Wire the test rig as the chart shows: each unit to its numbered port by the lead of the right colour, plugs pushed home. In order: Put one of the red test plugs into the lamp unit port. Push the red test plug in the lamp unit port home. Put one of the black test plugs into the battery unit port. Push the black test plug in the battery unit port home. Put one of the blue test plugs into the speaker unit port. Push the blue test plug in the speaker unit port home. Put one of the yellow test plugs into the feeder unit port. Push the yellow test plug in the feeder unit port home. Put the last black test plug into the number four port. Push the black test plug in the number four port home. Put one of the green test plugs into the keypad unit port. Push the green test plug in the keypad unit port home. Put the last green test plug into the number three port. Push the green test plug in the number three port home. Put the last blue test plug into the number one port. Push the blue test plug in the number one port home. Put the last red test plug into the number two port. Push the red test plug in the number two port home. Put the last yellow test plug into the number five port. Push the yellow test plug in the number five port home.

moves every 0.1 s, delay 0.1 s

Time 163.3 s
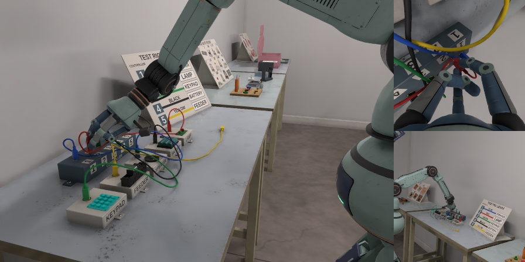C519 R432574442430562465444422472018t500528601i511501645m488502646e528470440

R495498509
R495496508
R495495507
R495494507
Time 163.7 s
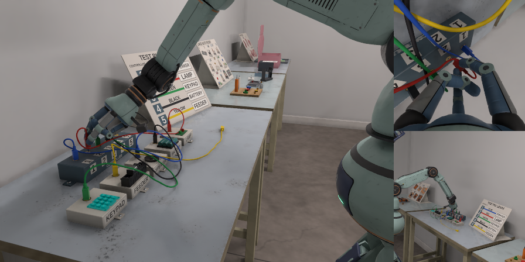C519 R430573446430562465444422472018t500528600i511501645m488502646e528471441

R497496504
hold
hold
R500500500
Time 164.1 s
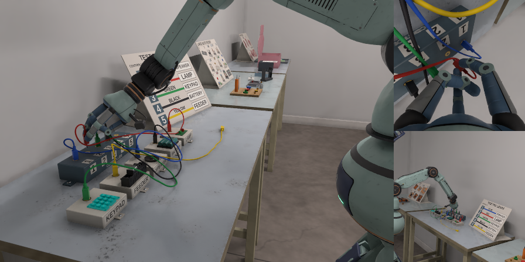C519 R429571447430562465444422472018t500528601i511501645m488502646e528471442

R500499500
R502493499
R503486497500500501500
R504483496
R504483495
